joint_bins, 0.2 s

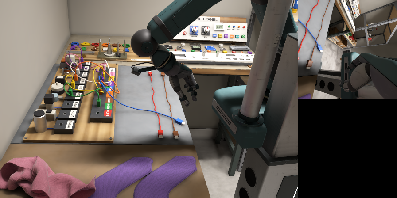R joints -90 25 106 98 132, 43 319 167, -45 -33 -83, 60 -80 0, 14, tips 15 26 124, 15 67 125, 6 43 74. Torso joints 626. Base. Camera -697 637 608, 84 -21 -49, -21 -98 6

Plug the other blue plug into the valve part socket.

127 128 128 128 129 37 128 128 128 128 128 128 128 128 128 128 170 127 114
